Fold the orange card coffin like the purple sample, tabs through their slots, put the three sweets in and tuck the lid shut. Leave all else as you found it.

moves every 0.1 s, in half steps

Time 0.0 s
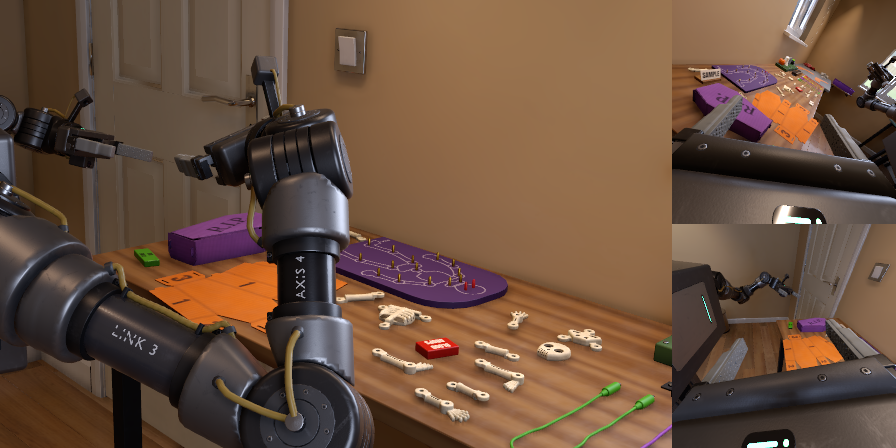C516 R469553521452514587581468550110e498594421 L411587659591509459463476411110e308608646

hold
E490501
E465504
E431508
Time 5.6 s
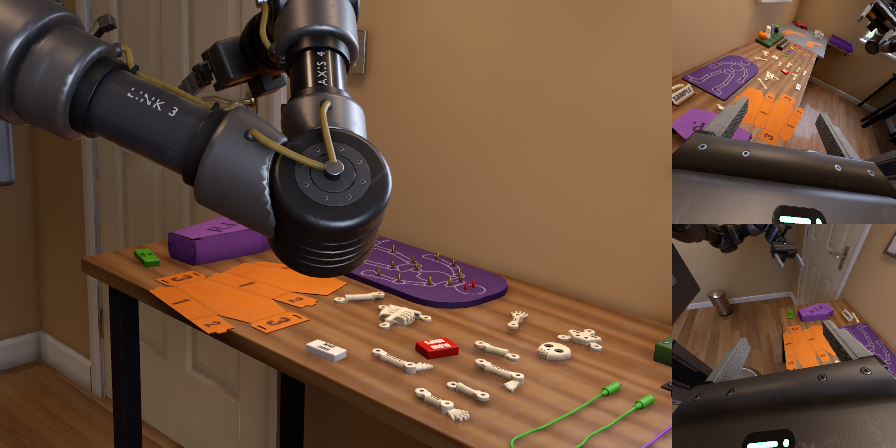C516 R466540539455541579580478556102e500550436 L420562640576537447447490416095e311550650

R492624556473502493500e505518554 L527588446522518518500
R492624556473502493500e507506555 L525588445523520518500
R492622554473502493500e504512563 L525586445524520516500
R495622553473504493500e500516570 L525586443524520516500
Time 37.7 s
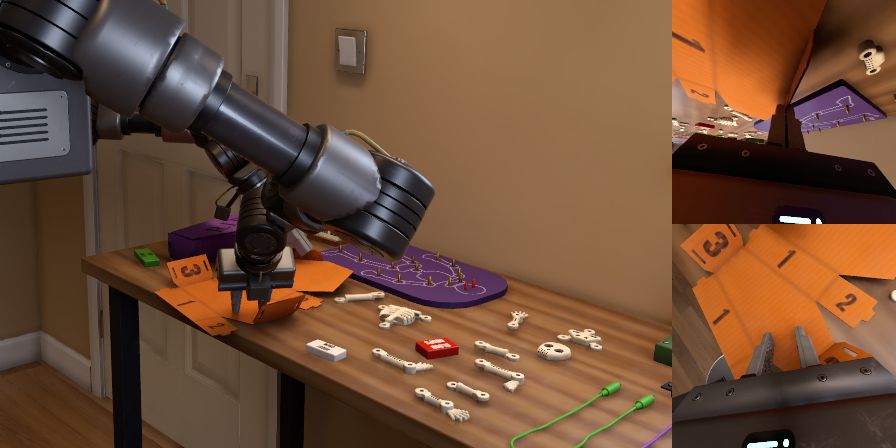C516 R471631585486580558597500524030e515564492 L492621633563576487535486593001e386568649

L486446487524502478500
L484446483522502477500
L482448478522502477500
L478450476523502480500
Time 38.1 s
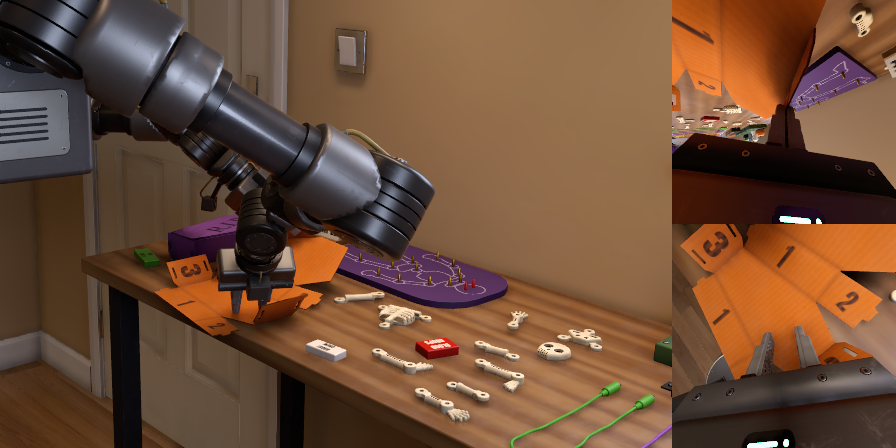C516 R471631585486580558597500524030e515564492 L488610629575566497533466588001e376570652

L475456473523502480500
L475458470524502478500
L473464465524502478500
R500524500 L470466461524502478500
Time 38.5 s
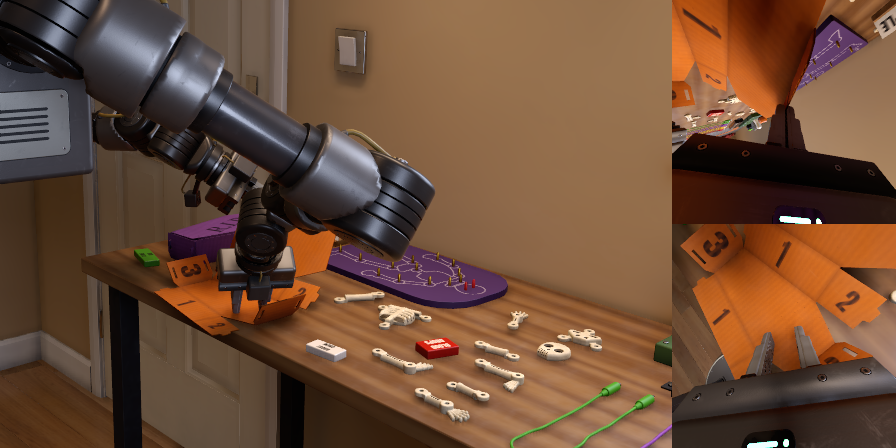C516 R471631586486580558597500524030e515564492 L483602622585553505528448580001e366574650

L469472458524504478500
L468476456524504478500
L466480455523504480500
L465486452523504480500
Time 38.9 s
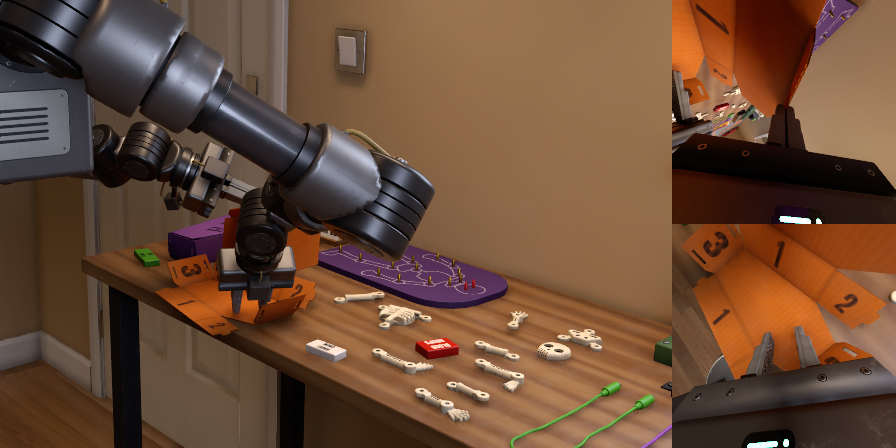C516 R471631586486580559597500524030e515564492 L476597614592538510521431569001e356584642

L465492452524504478500e459558429
L465496452524504478500
L465502452526504479500
L465506452525504481500
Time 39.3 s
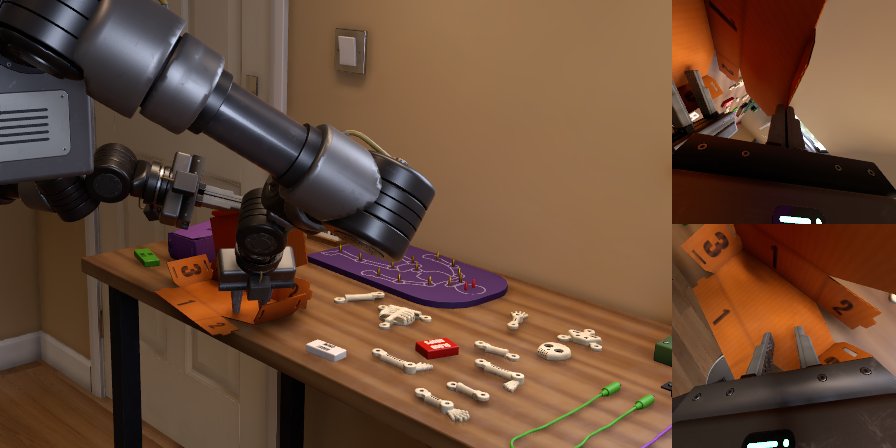C516 R471631586486580559597500524030e515564492 L468595604597523512513418555001e347593629

L464512450526504479500
L465516452525504481500
R501520498 L465522452525504481500
R502518496 L471524455524504483500
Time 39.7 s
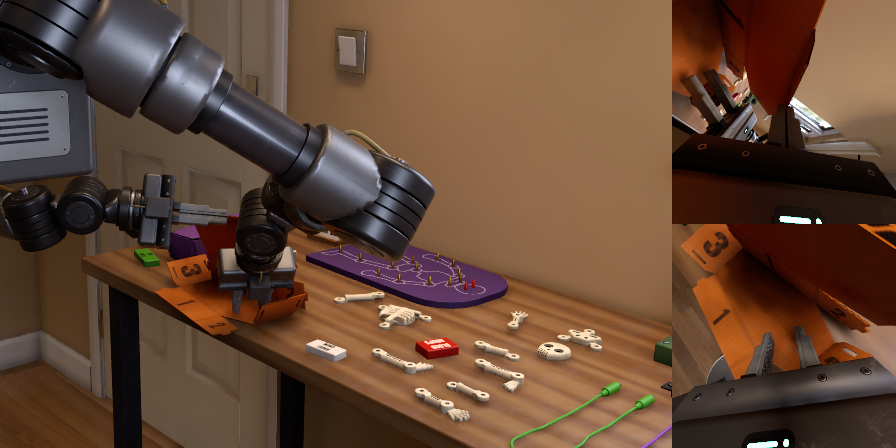C516 R471631586486580559597500524030e515564492 L460598595599507511502408539001e338598619

R511516486 L491518458515502487500
R524516474 L516508463
R535516464 L533502465
R540516459 L537502465e538516476
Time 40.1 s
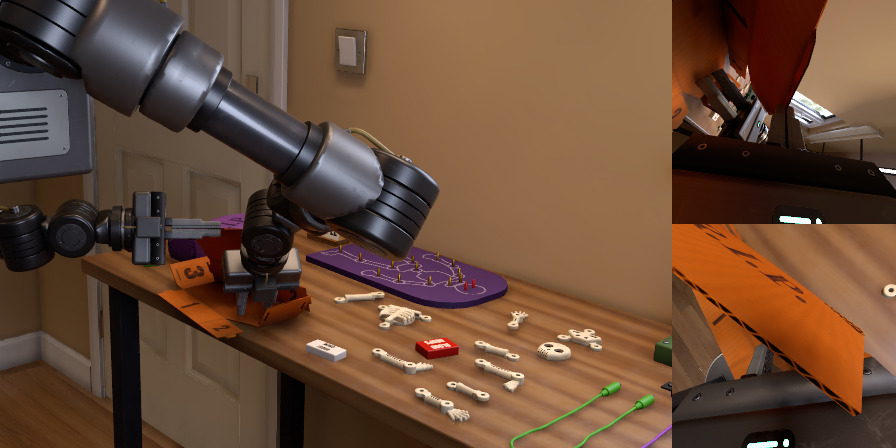C516 R473631583485580558597500524029e516563488 L459600589599501511497405532001e338601612

R539518461 L534502466
R535518464 L534502467
R533518465e510486469 L532502466
R532518466e509488471 L531502468
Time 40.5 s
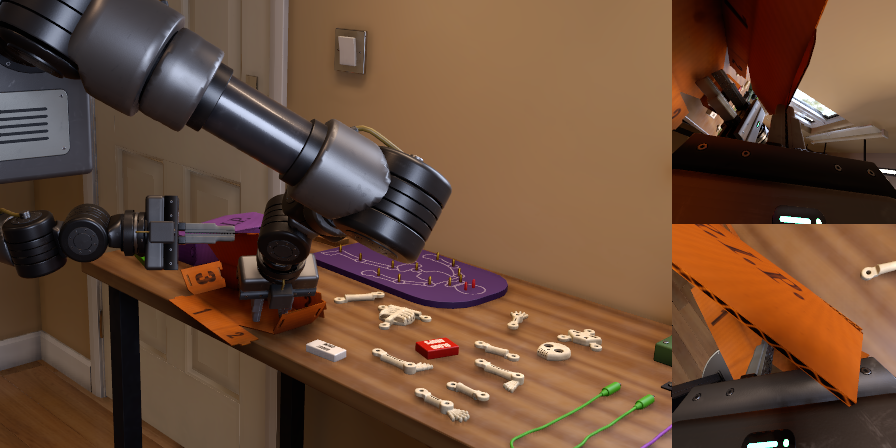C516 R480631576485580558597500524030e518561480 L466600582599501512497405532001e345604607

L525502476
R508518488
R499518497
hold
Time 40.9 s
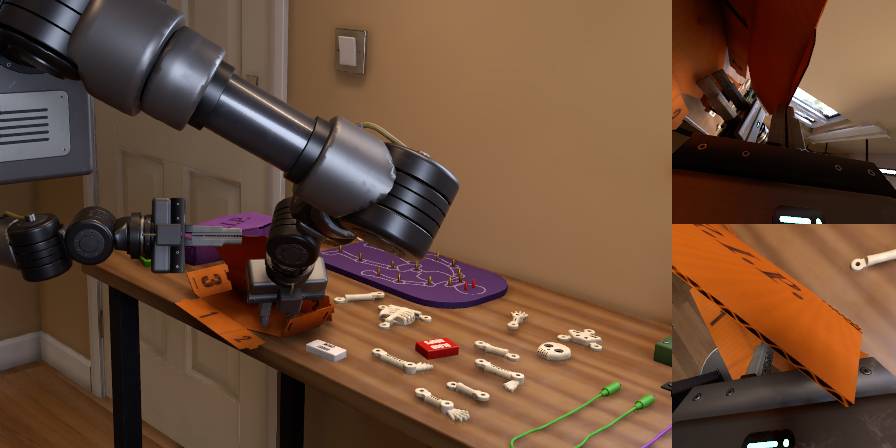C516 R482631574486580558597500524030e519559478 L469600580599501512497405532001e347605604

hold
L504504495498502499539
hold
hold
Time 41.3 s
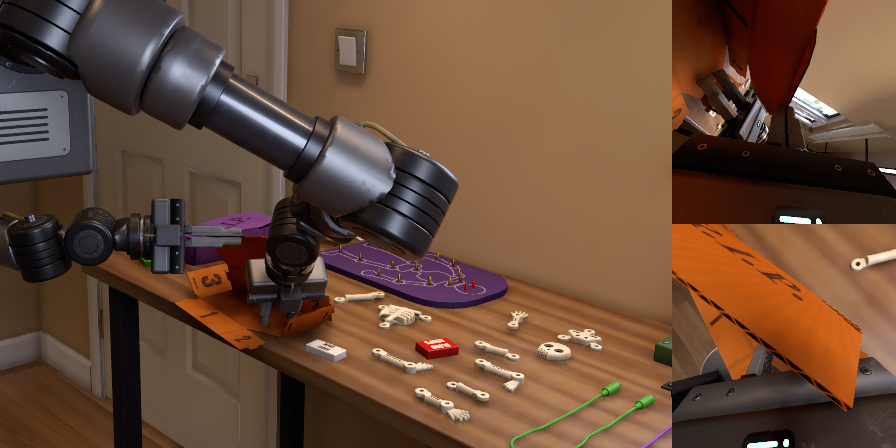C516 R482631574486580558597500524030e519559478 L469601579599501511497405532009e347605604

hold
hold
hold
hold
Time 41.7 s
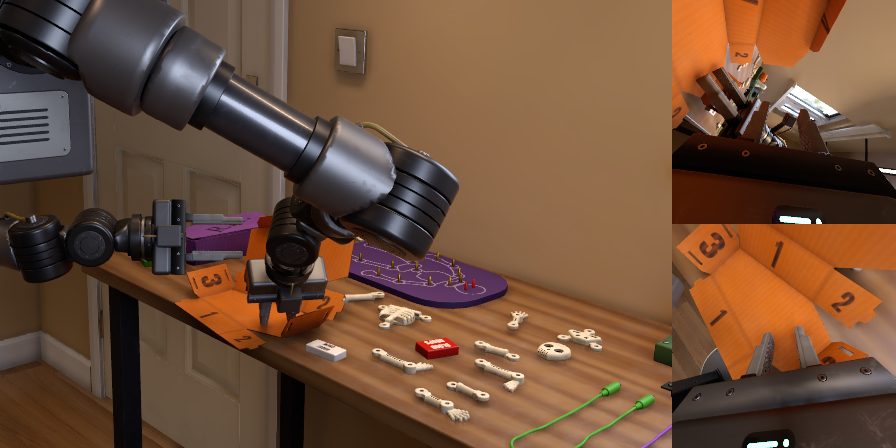C516 R482631574486580558597500524030e519559478 L469601579599501511497406533040e347605604

hold
L488500497508506502500
L459502489521516499500
L447504481541532498500
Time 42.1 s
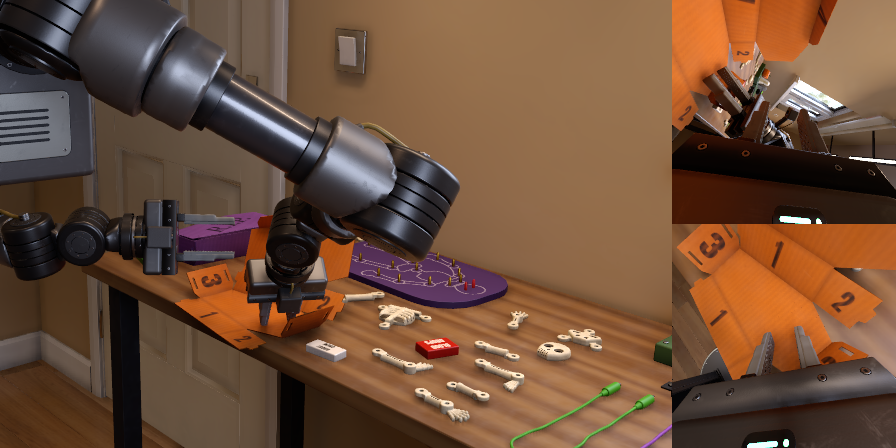C516 R482631574486580558597500524030e519559478 L464601578600500504499403524040e344604607

L458508473560548496500
L478508472573558495500
L486514469578560495500
L488516470579562493500
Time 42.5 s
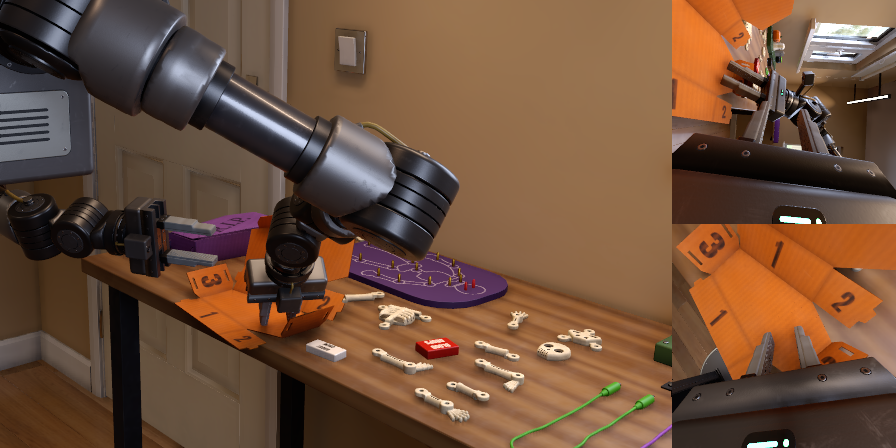C516 R482631574486580558597500524030e519559478 L459603571595504468496403477040e343593629

L488518470580564494500
R498504499 L489518472580564494500e570418598
R498482499 L490520475580562496500
R504470502498492499500 L488520479580562496500
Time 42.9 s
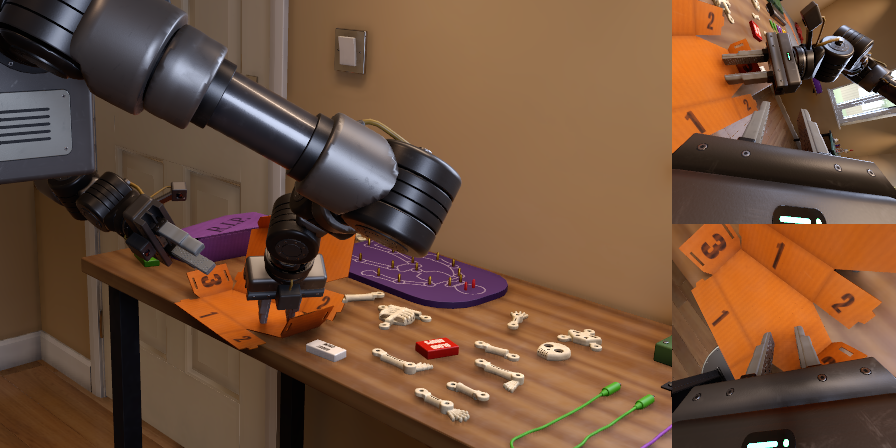C516 R482629574486581557597500524030e520558479 L456606566575526439473428436040e355579647

R514470509500480500500 L485520480580562496500
R518488513500472500500 L484522479580562496500
R523504518500470500500 L485526481580562494500
R518518513500476500500 L487532485580562494500
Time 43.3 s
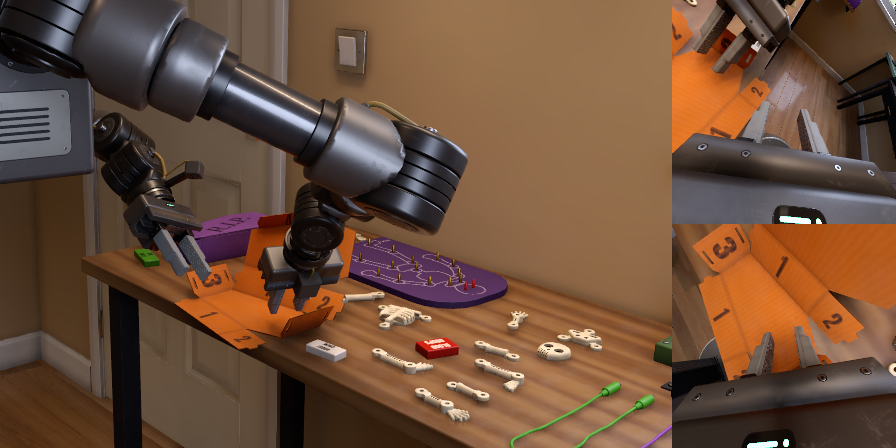C516 R486627577476581554591500541030e522554482 L453611563551558436442468425040e375565656

R511526505500486500500 L490536489580564494500
R503530499 L494548488571554496500e644440469
R499530497 L503568488550536497500e600480457
R498522499 L506566487527520500500
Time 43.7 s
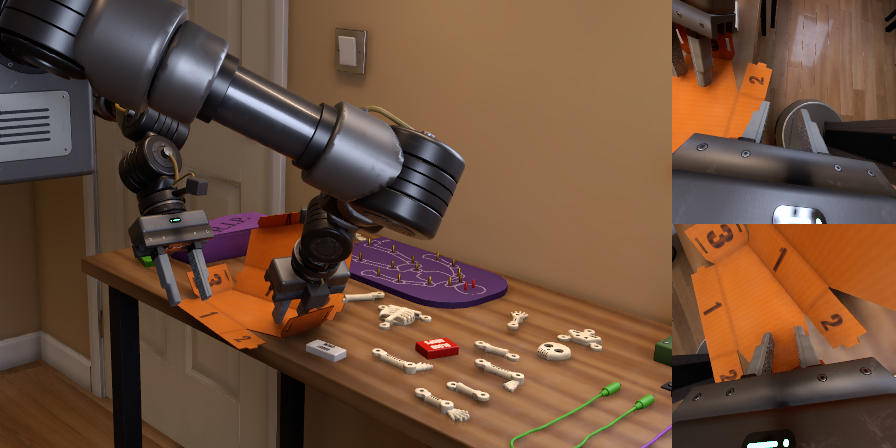C516 R487631577474580554589500545030e521555483 L453622560534581452419499441040e400555651

R498522499 L504540495511508501500
hold
hold
L502500501
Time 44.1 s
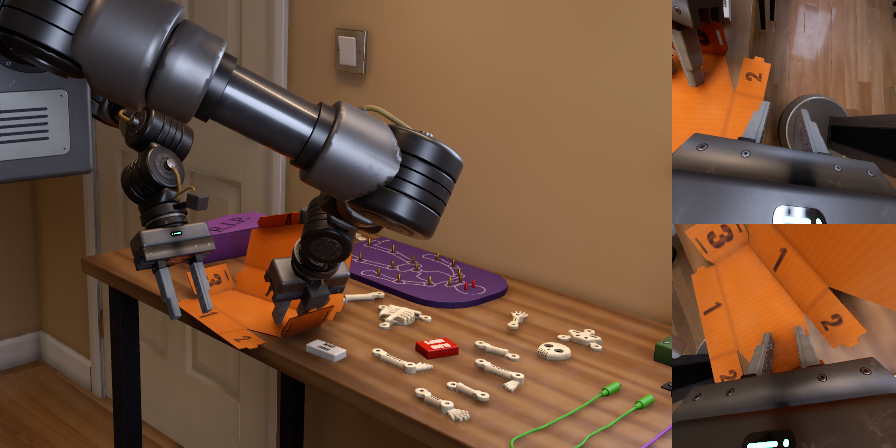C516 R487631577474580554589500545030e521555483 L453625560533582453418500443040e403557648

hold
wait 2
L504498502
hold
hold
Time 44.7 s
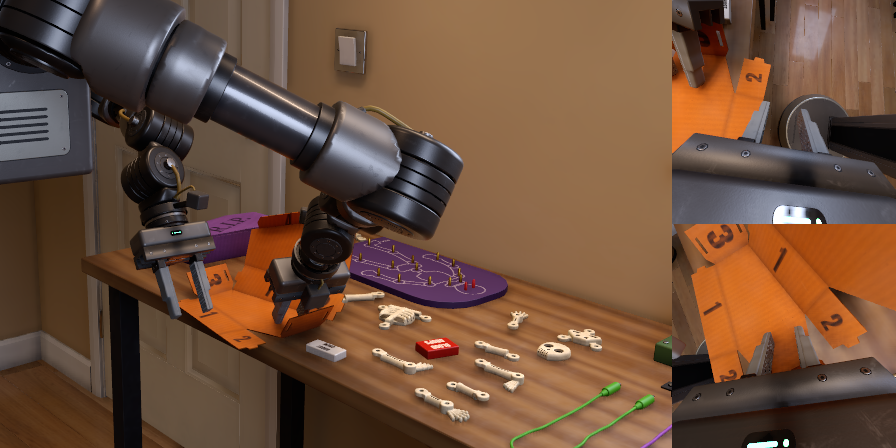C516 R487631577473580554589500545030e521555483 L453624560533582453418500442040e403556648

hold
L501514503
L501528503
L501538503
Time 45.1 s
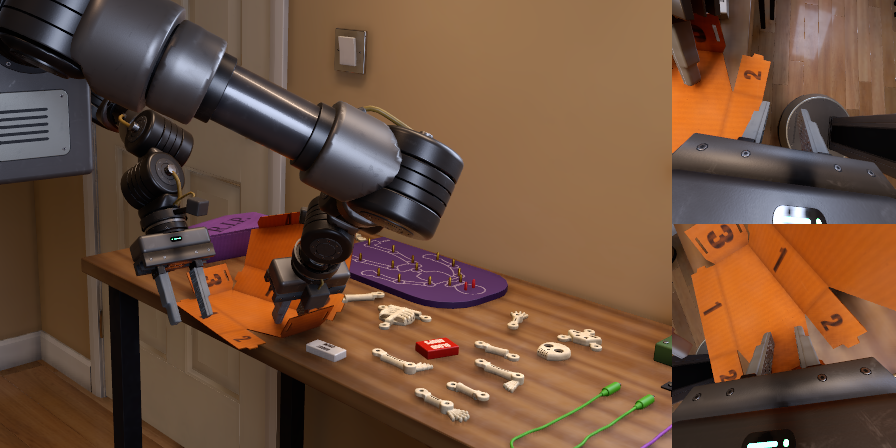C516 R487631577473580554589500545030e521555483 L453627560533582453418500442040e402558648

L504536502
L504528502
L504518502
L510508507
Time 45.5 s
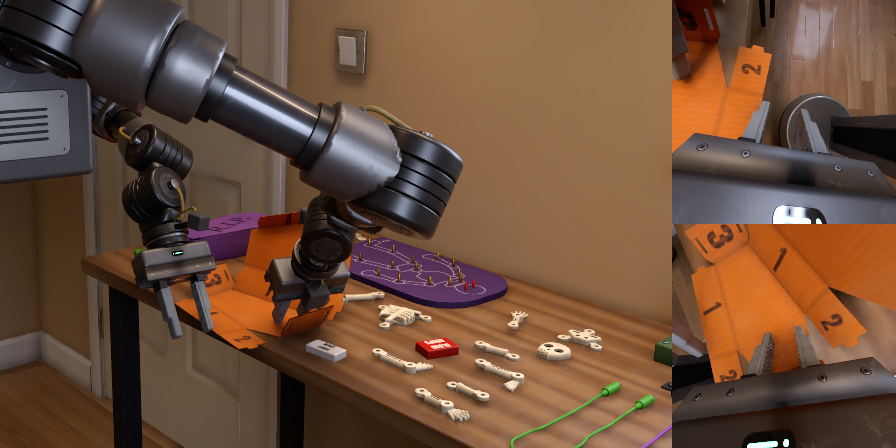C516 R487631577474580554589500545030e521555483 L453632560533582453418500442040e400562646

L513502511499502502500
L513492511
L512484508500500500500
L514478509
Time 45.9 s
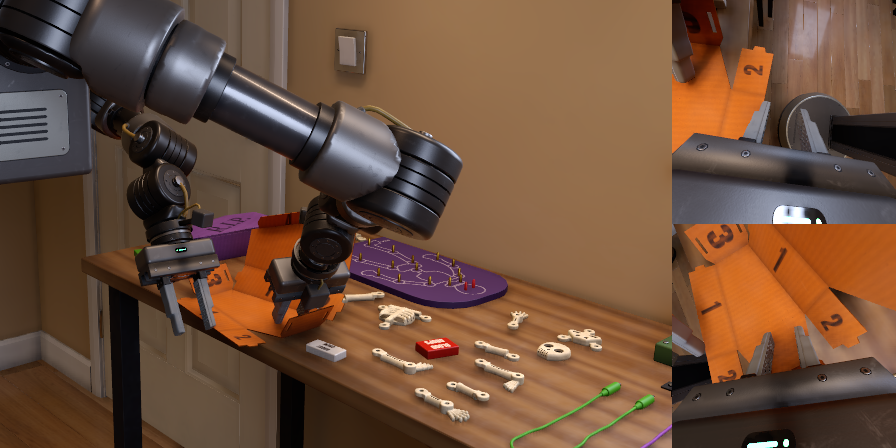C516 R487631577474580554590499545030e521555483 L454631560532582452418499443039e401560647

L514476509
L515476510
L515476510
L516478512
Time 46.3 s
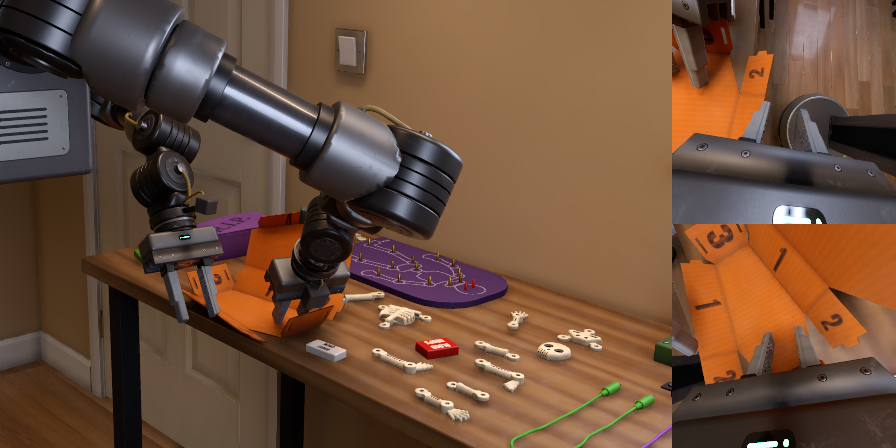C516 R487631577474580554590499544030e521555483 L455626561532582452418499443039e403557648

L516480512
L518484513
L520486514
L522488515
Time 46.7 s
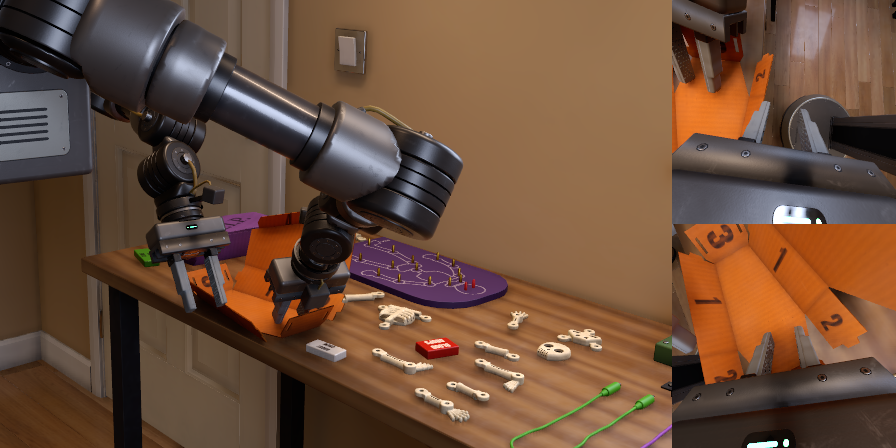C516 R487631577474580554590499544030e521555483 L458623563532582452418499443039e404554649

L525492517
L528494520
L532496522
L532500522
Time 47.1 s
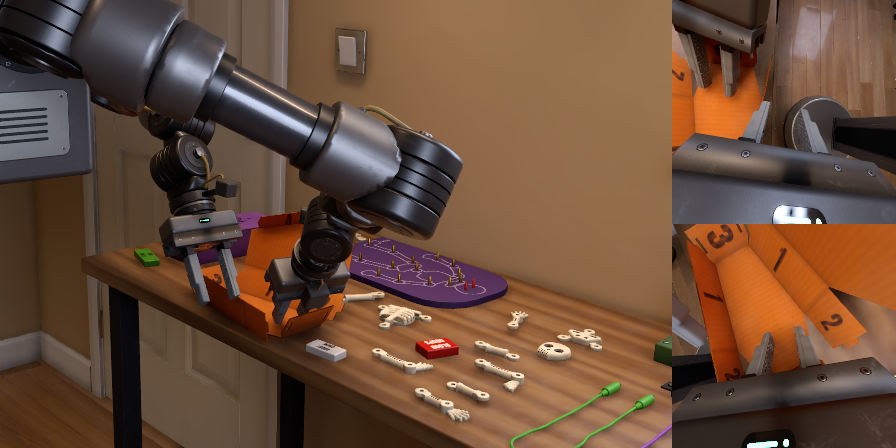C516 R487631577474580554590499544030e521555483 L463621566532582453418500443039e405552649

L530504521
L524508518
L518508513
L496500500
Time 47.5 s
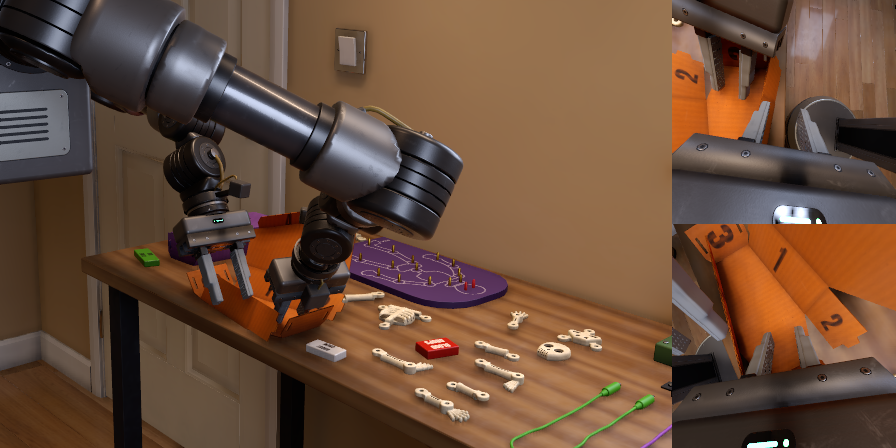C516 R487631577474580554590500544030e521555483 L467622569532582452418500443040e406551649

L468488484
L443474484
L435466491
L455474501
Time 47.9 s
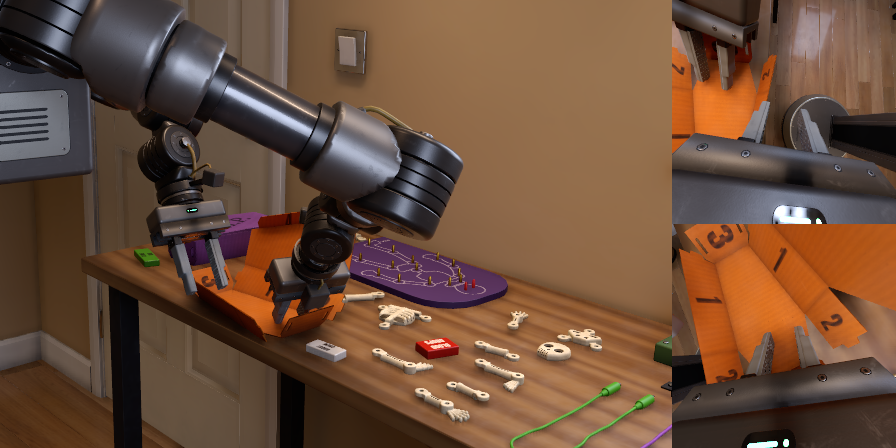C516 R487631577474580554590500544030e521555483 L456617566533582453418500443040e403550652

hold
hold
hold
hold
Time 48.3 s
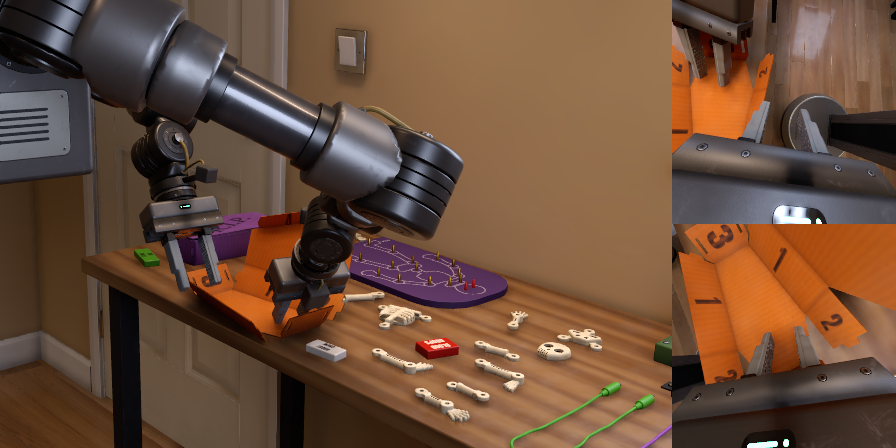C516 R487631577474580554590500544030e521555483 L455616566533582453418500443040e402549653

L484500537488494492540e431508533
L467500573479488483540
L454500600473484478540
L456500601471486477540
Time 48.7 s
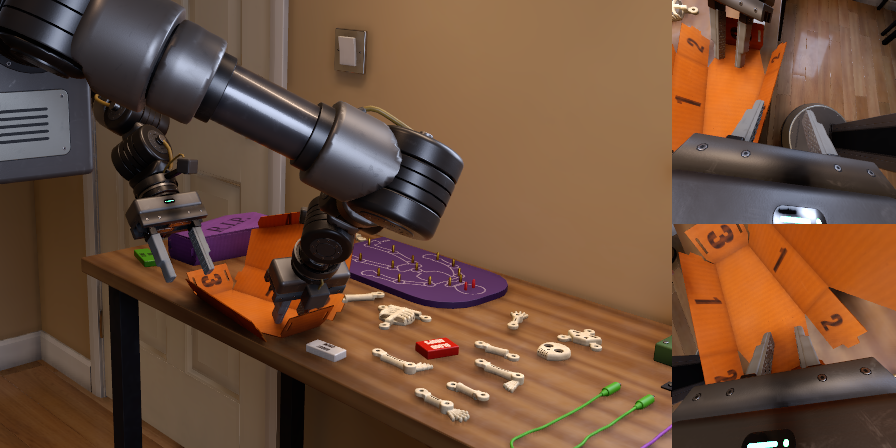C516 R487631577474580554590500544030e521555483 L448616580545571445422500437062e380552661

L467502602475486479540
L484504603477488482540
L505508605486492489500
L524516603492496494500
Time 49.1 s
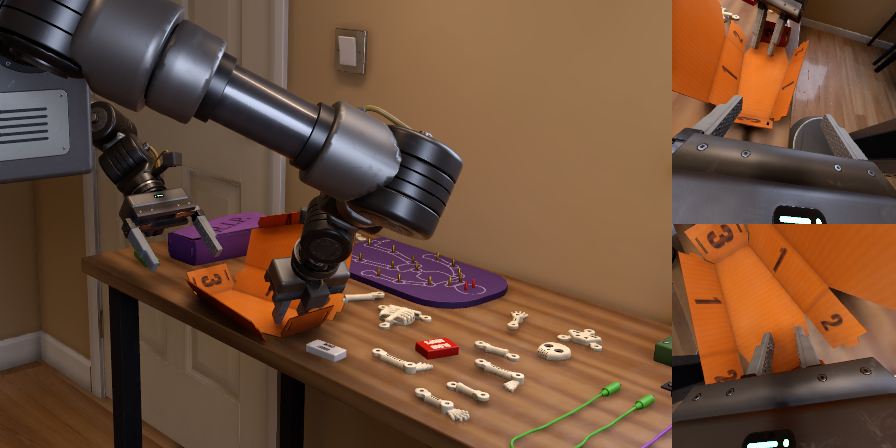C516 R487631577474580554590499544030e521555483 L446616600555558440427500432109e356551665

L534532585497498496500
L536550564
L530562530
L525562499e536530484
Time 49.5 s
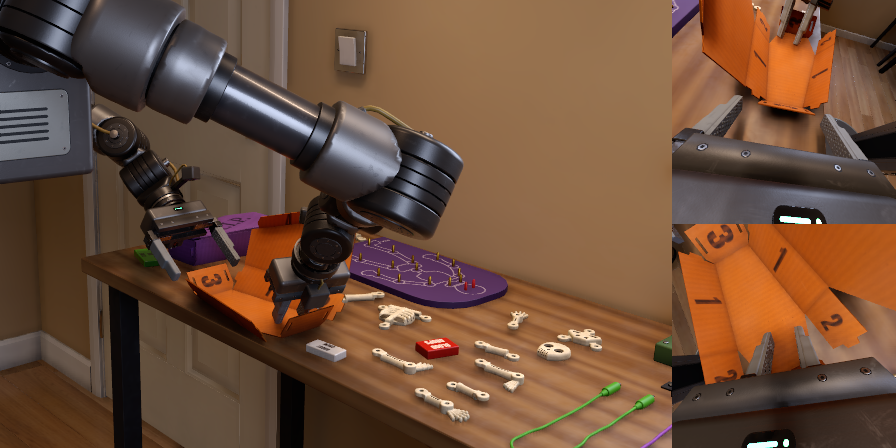C516 R487631577474580554590500544030e521555483 L452626610556557440427500432109e359553664

L527544475
L531522468
L529506467
L521502470
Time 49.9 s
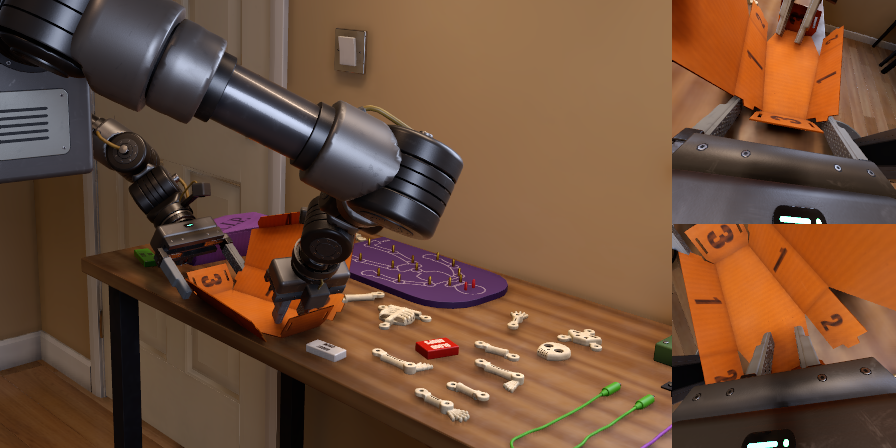C516 R487631577474580554590500545030e521555483 L457630604556557440427500431109e365558661

L513502482
hold
hold
L502500501
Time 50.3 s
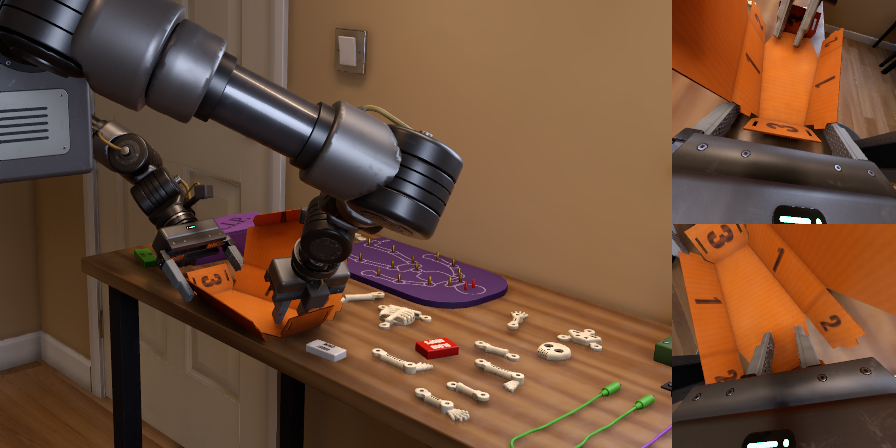C516 R487631577474580554590500545030e521555483 L458630602556557440427500431109e367559661

hold
L502500501500500500490
L502502501500500500490
L502502501499500502490
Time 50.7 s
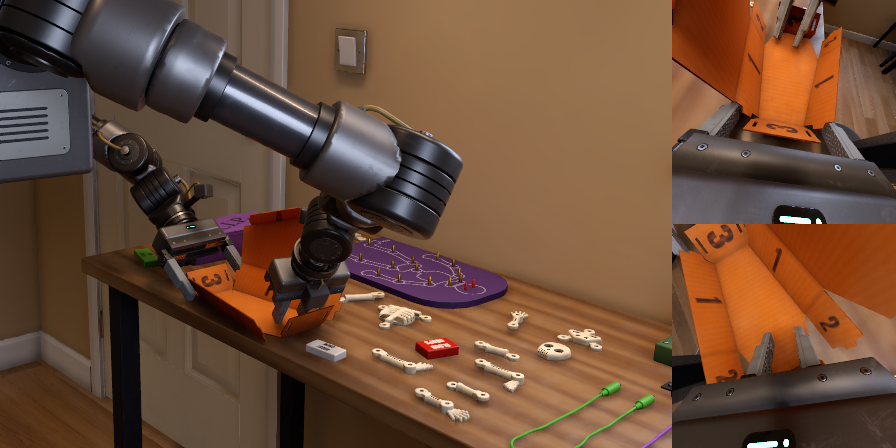C516 R487631577474580554590500545030e521555483 L458630602556557441427500431099e367559661

L502502501499500502472
hold
hold
hold
hold
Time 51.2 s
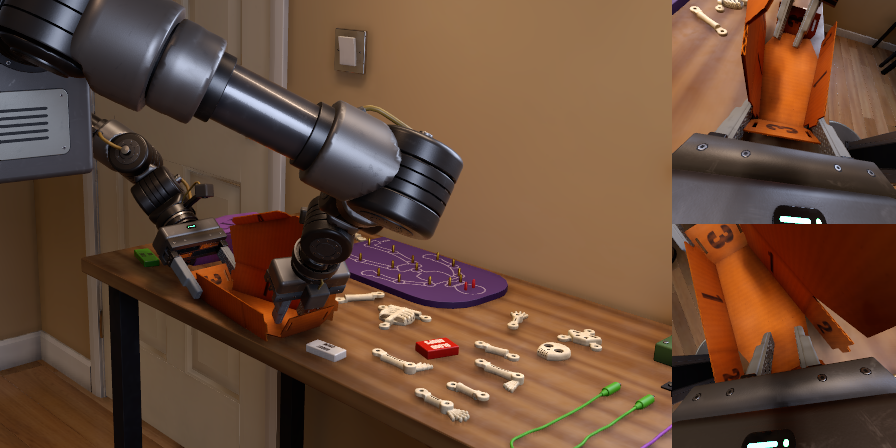C516 R487631577474580554590500545030e521555483 L458630602556557440427500431078e367559661

R499524497 L504502500
R499526497 L509498495
L511496490
L515494487
L519492483
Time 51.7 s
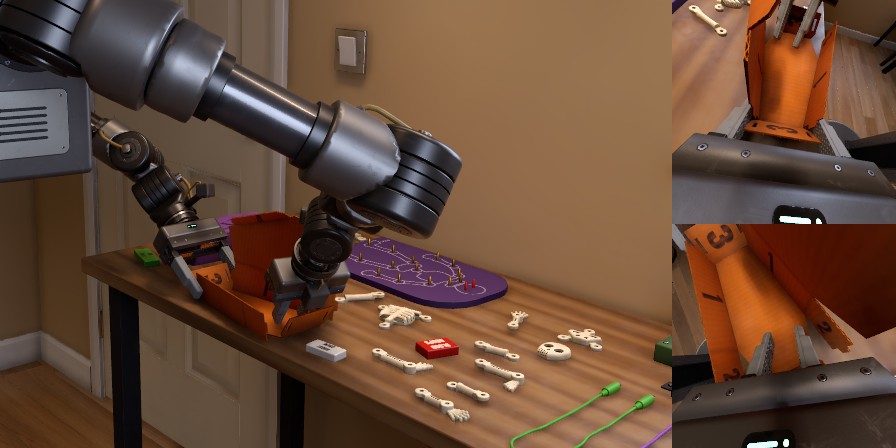C516 R487631577473580554589500545030e521555483 L459629601556558441427500431079e368558661

L519494483
L519496483
L518498486
L518498486
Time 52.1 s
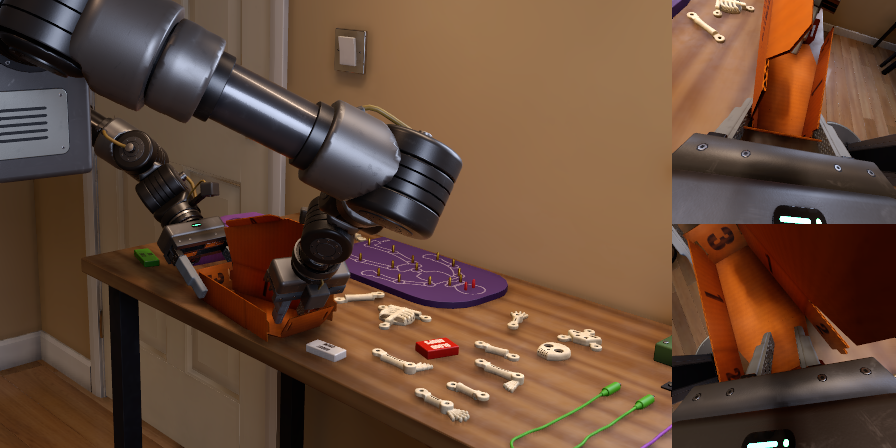C516 R487631577473580554589500545030e521555483 L461628599556558441428500431079e370559660

L519500485
L518500486
L515500487
R498524499 L511502492
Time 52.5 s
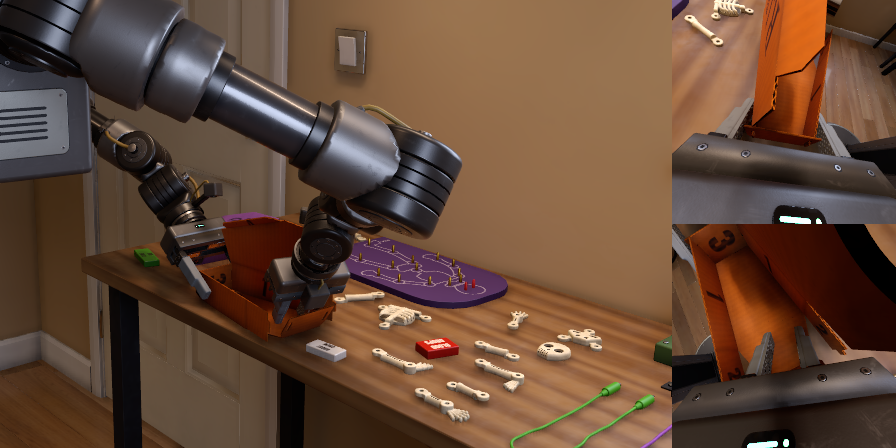C516 R487631577473580554589499545030e521555483 L462628598556558441427500431079e371560659

R498518499 L505502498
R502500496 L504502502
R508470493497500501500
R521444479503492508500
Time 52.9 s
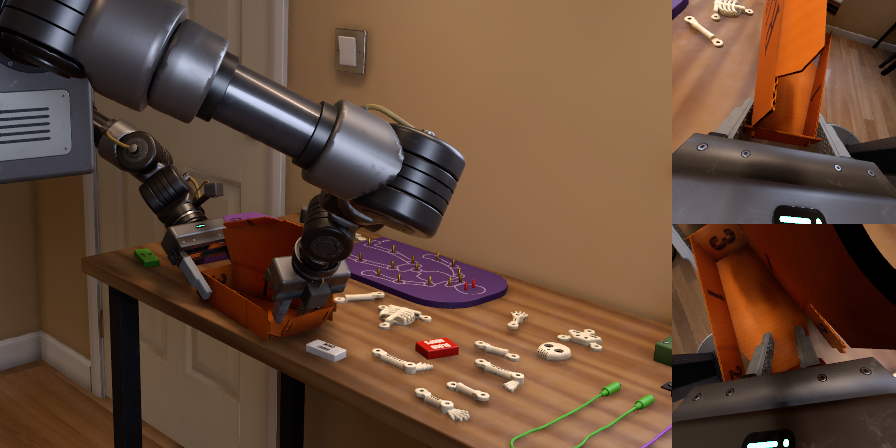C516 R487629576473581553589500545030e522554482 L463628598556558440427500431078e371560660

R537434465510478516500 L500502500
R550446446516466526500
R561456438520460532500
R551468449517466528500
